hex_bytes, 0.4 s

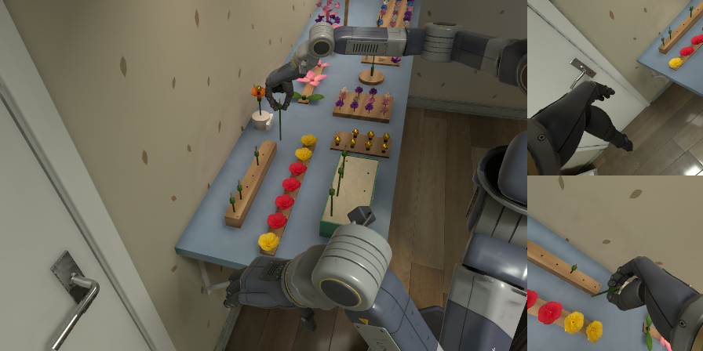R 5 670 1007, 0 100 1, -95 0 32, 8, tips 15 34 124, 24 57 126, 6 56 125, -10 40 65, -21 39 58. L -18 569 314, 0 100 0, 84 0 -54, 96, tips 15 12 123, 21 -106 124, 4 -106 125, -13 -107 122, -28 -104 102. Base. Camera 872, -4 69 73, 100 6 0

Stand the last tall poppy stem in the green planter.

8BC36B78B80080B801F458008008008008008008008008008008008008008008008068057FC800800800000800800800800800800800800800800800800800800800800800800
